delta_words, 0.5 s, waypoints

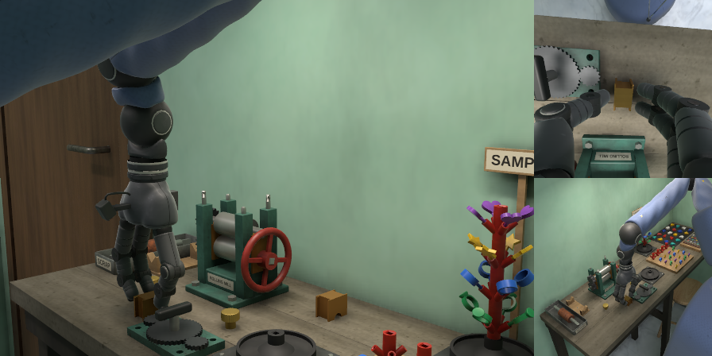R -184 310 864, -2 100 3, -68 -3 73, 38, tips 0 -31 177, 15 30 178, -15 30 178. Camera 1172, 0 15 99, 100 1 0

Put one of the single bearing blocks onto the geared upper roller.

R up 1 tipaway 0 close 13t500507500i500492500m500493500
